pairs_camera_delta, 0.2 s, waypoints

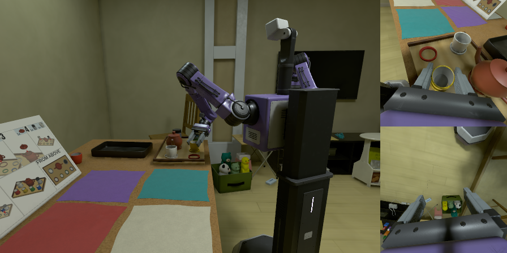R 759 -212 1595, 1 98 22, -94 9 -34, 94. L 19 89 1160, -46 72 -52, -82 -12 56, 51. Base. Camera 410, -1 -98 -22

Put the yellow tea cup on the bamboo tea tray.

R: position x=+0 y=+0 z=+0 | L: position x=+0 y=+5 z=+1 rotation rx=+0.1 ry=+0.0 rz=+0.0 grip=-5 | base forward=+0 left=+0 turn_left=+0.0
